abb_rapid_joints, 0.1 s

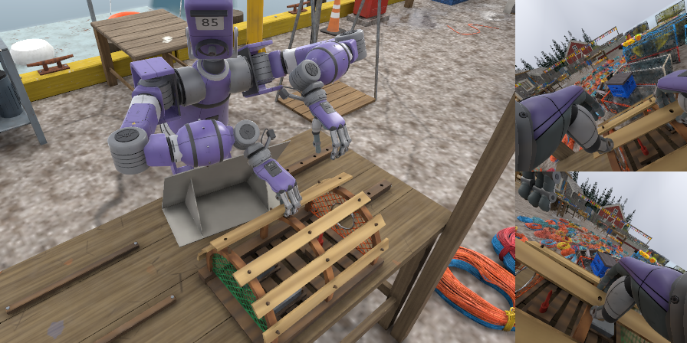R joints 120 35 -89 114 43 -71 80, 569 -14 247, 24 13 -96, 96 14 26, 31, tips 16 23 124, 21 69 126, 4 69 125, -12 68 122. L joints 149 52 -103 127 61 -77 90, 519 140 341, 26 -7 -96, -96 -14 -25, 45, tips 15 -17 125, 21 -77 125, 4 -76 125, -12 -77 122. Torso joints 410. Base. Camera 1137 -460 962, -65 40 -64, 50 86 2
T_ROB_R: MoveAbsJ [119.7,34.7,-89.4,113.9,42.9,-71.2,80.3], vmax, fine, tool0;
T_ROB_R: g_MoveTo 31.0;
T_ROB_R: Set_thumb [15.7,23.2,124.3];
T_ROB_R: Set_index [21.0,69.2,125.5];
T_ROB_R: Set_middle [4.2,69.1,125.4];
T_ROB_R: Set_ring [-12.5,68.5,121.8];
T_ROB_L: MoveAbsJ [149.2,52.1,-103.0,127.5,61.1,-77.1,89.5], vmax, fine, tool0;
T_ROB_L: g_MoveTo 44.9;
T_ROB_L: Set_thumb [15.4,-16.5,124.7];
T_ROB_L: Set_index [21.2,-76.5,125.4];
T_ROB_L: Set_middle [3.8,-76.4,125.1];
T_ROB_L: Set_ring [-12.3,-77.2,121.7];
Set_torso [410.3];
Set_base [0.0,0.0,0.0];

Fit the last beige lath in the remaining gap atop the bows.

T_ROB_R: MoveAbsJ [119.7,34.7,-89.4,113.8,43.1,-71.2,80.2], vmax, fine, tool0;
T_ROB_R: g_MoveTo 15.9;
T_ROB_R: Set_thumb [16.0,40.9,119.6];
T_ROB_R: Set_index [20.3,58.7,122.5];
T_ROB_R: Set_middle [3.8,63.5,123.3];
T_ROB_R: Set_ring [-12.7,65.7,121.1];
T_ROB_L: MoveAbsJ [147.7,52.1,-103.6,127.3,59.3,-75.9,89.6], vmax, fine, tool0;
T_ROB_L: g_MoveTo 44.7;
T_ROB_L: Set_thumb [15.3,-16.7,124.8];
T_ROB_L: Set_index [21.2,-76.4,125.4];
T_ROB_L: Set_middle [3.8,-76.3,125.1];
T_ROB_L: Set_ring [-12.4,-77.0,121.7];
Set_base [0.1,-0.2,0.0];
